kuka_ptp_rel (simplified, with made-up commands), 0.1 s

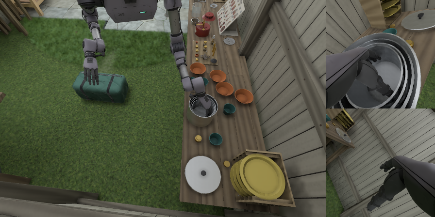R joints -55 14 138 -24 -18 16, 285 -303 1094, 52 -19 -83, 84 26 47, 96, tips 15 -12 123, 26 105 124, 5 106 125, -16 106 122, -40 102 103. L joints 8 7 77 -9 -56 53, 517 357 891, 7 -22 -97, -71 -70 11, 96, tips 19 6 125, 26 -108 123, 5 -114 124, -16 -108 121, -40 -101 104. Torso joints 642. Base. Camera 1019 31 1867, -50 7 -86, 16 99 -2

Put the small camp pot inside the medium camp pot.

R: PTP_REL {A1 0.10, A2 -0.34, A3 0.18, A4 0.90, A5 -0.13, A6 -1.16}
L: SET_thumb({thumb_x -2.1, thumb_y -6.6, thumb_z 1.9})
L: SET_index({index_x 0.0, index_y 1.5, index_z 0.5})
L: SET_middle({middle_x 0.0, middle_y 4.4, middle_z 0.2})
L: SET_ring({ring_x 0.1, ring_y 2.4, ring_z 0.5})
L: SET_little({little_x 1.1, little_y 3.9, little_z 2.2})
